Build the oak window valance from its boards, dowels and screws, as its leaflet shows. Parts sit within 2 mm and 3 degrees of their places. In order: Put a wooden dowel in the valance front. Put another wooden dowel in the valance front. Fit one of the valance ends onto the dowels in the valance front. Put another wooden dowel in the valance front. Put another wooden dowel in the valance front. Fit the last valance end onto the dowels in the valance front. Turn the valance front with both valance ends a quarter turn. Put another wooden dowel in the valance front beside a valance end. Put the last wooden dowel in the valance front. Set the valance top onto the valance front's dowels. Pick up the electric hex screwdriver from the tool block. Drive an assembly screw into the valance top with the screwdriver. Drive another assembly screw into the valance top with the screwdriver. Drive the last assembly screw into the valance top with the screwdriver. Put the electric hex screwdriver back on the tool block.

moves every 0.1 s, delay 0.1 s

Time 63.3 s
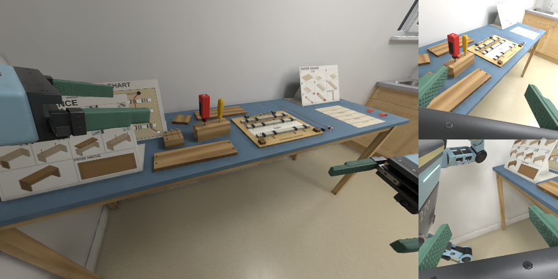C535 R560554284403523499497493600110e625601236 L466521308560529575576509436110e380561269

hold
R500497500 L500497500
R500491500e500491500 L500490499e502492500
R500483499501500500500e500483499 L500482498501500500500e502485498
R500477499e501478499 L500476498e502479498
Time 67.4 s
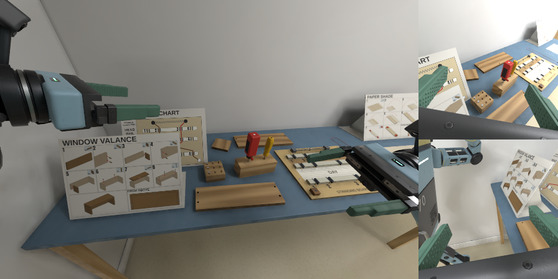C535 R559558298403523499497493600110e623603247 L465525323560529575576509436110e381566275

R488512514496507495460
R483517520495509493460
R480520525494511491460
R479521527493513490460
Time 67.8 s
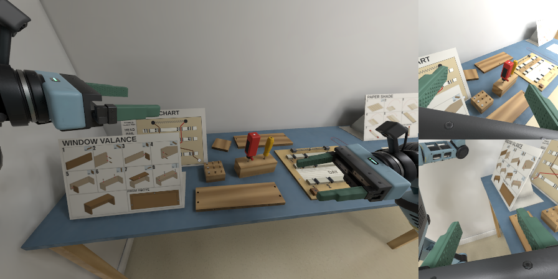C535 R552565306406533509510501600064e626599249 L465525323560529575576509436110e381566275

R478522527493513489460
R478522526493513489471
R479522526493513490500
R480521527493513490500
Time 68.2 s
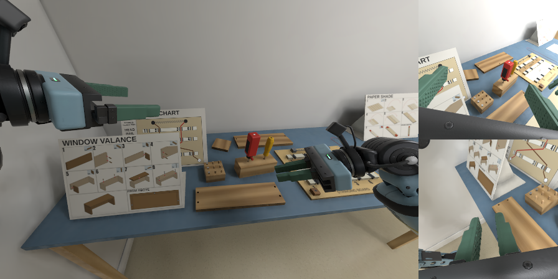C535 R544574316414548520527508596021e627594254 L465525323560529575576509436110e381566275

R479521527493513490500
R479521526493513490500
R479522526493513490500
R479522526493513490500
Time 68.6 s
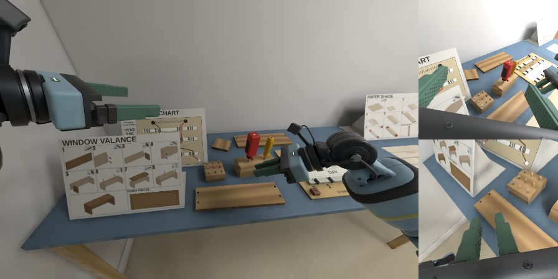C535 R535583328427562529546513588021e623591266 L465525323560529575576509436110e381566275

R479522525493513490500
R480521525493513489500
R480521525493513489500
R480521525493513490500
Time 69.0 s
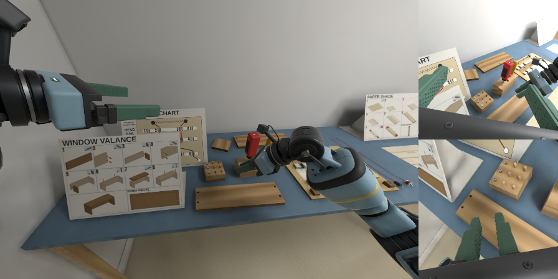C535 R526593339444576533564514576021e611592280 L465525323560529575576509436110e381566275

R480521525493513490500
R480521524493513490500
R480521524493513490500
R480521524493513489500
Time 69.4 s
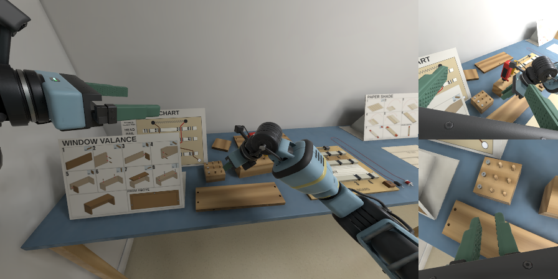C535 R517603350463587533579511560021e595591292 L465525323560529575576509436110e381566275

R481521523493512490500
R482522521494511491500
R484523519495510492500
R489522513496507494500
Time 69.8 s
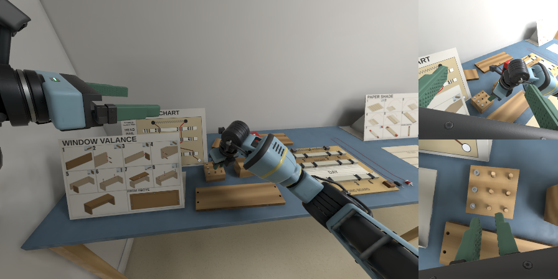C535 R509612360482594528589504545021e578588300 L465525323560529575576509436110e381566275

R494518507498504497500
R498510502
R500503500
R500500500500500500500
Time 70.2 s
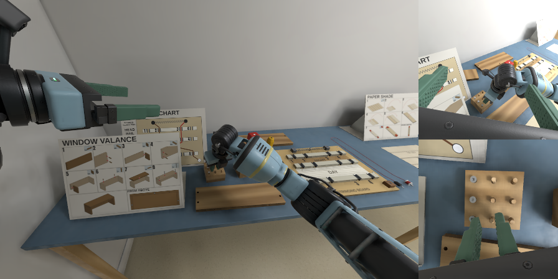C535 R506619363488596526592501539021e570587301 L465525323560529575576509436110e381566275

hold
R500501500
R502506500
R504511499501501500500
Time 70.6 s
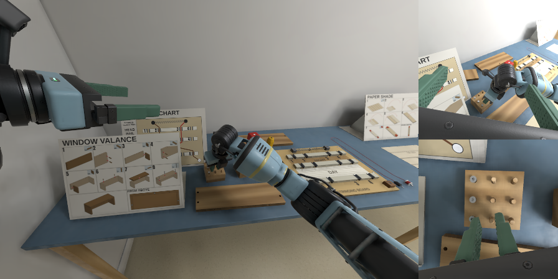C535 R506619363488596526592501539021e570587301 L465525323560529575576509436110e381566275

R503512499
R501509500
R500505500
hold
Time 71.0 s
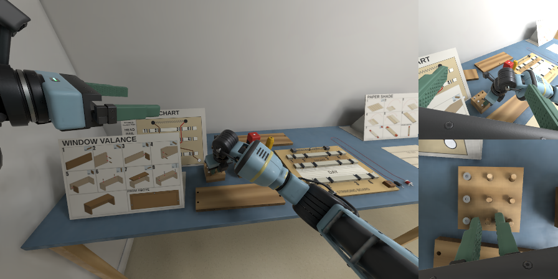C535 R507624363488596527592501539021e572589300 L465525323560529575576509436110e381566275

hold
hold
R500500500500500499479
hold
hold
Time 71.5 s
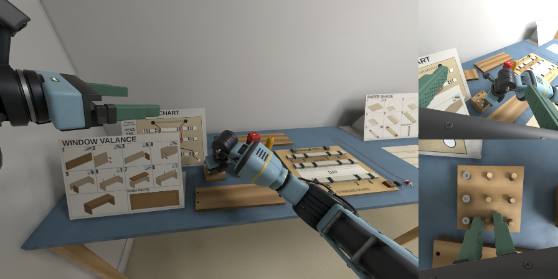C535 R507624363489596527592500539009e571589300 L465525323560529575576509436110e381566275

hold
R500494500e498501500
R500484500
R495480493500498501500
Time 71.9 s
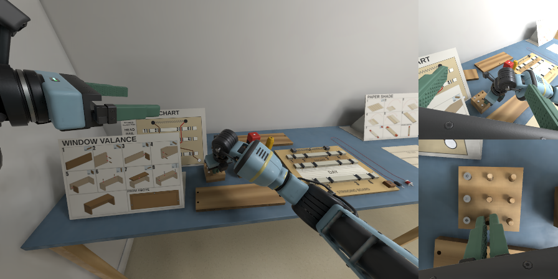C535 R507621363489596527592500539006e571589300 L465525322560529575576509436110e381566275

R487482480500495501500
R482492468500493500500
R479500462500491499500
R477505461499491500500
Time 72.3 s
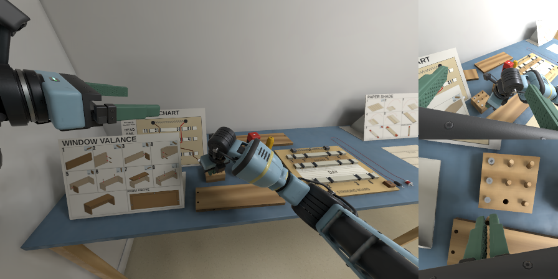C535 R500616351486595526588500548006e571590300 L465525322560529575576509436110e381566275

R477507460499491500500e498504498
R479509463499491500500e499502499
R482511468499492500500
R486513476500494500500
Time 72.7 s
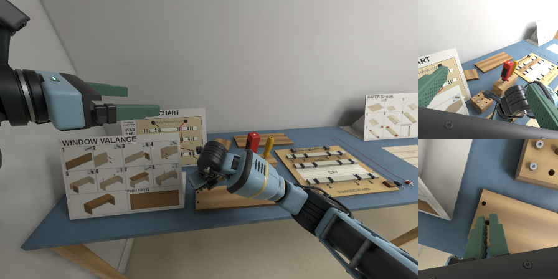C535 R492619336483596524582500558006e570592299 L465525322560529575576509436110e381566275

R492513487500497500500
R497511494
hold
R500501500
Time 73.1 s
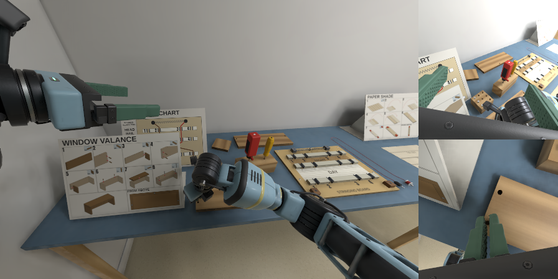C535 R488624331482596523579500561006e569595297 L465525322560529575576509436110e381566275

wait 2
R501503500
R501506500500500501500
R500507500
R500506500
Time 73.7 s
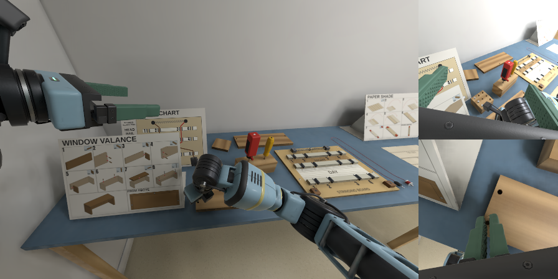C535 R489626331482596523579501561006e569596296 L465525322560529575576509436110e381566275

R500505500
R500505500
hold
hold
